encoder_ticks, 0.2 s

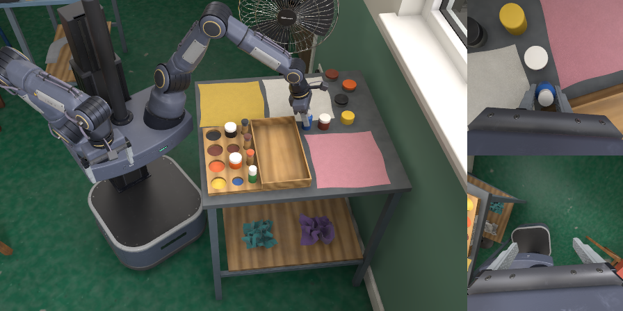R joints -11 7 7 91 -20 88 20, 396 -204 216, 0 0 -100, 0 -100 0, 110. L joints 0 27 -44 87 5 42 -3, 476 519 44, 24 18 -95, 61 -80 0, 35. Torso joints 382. Base. Camera 1276 -413 1238, -52 39 -76, 60 80 -1
1927,2128,2130,3088,1821,3051,2272,110,2047,2358,1546,3039,2101,2526,2008,35,382,0,0,2048

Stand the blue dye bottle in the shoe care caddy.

1927,2128,2130,3089,1821,3051,2272,110,2025,2337,1534,3026,2083,2561,2022,31,382,0,0,2048
